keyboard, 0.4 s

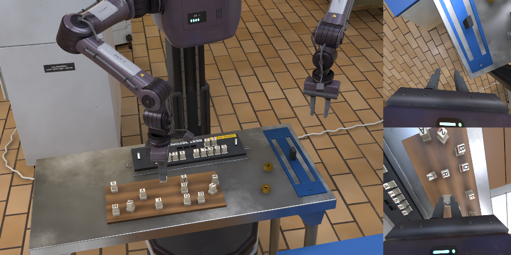R -132 1037 1307, 0 100 0, -6 0 -100, 15. L 388 998 1564, 0 100 0, -92 0 38, 34. Base. Camera 1118, -2 55 83, 100 4 0

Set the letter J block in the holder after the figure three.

R> d26 r12 w66 q4 x15
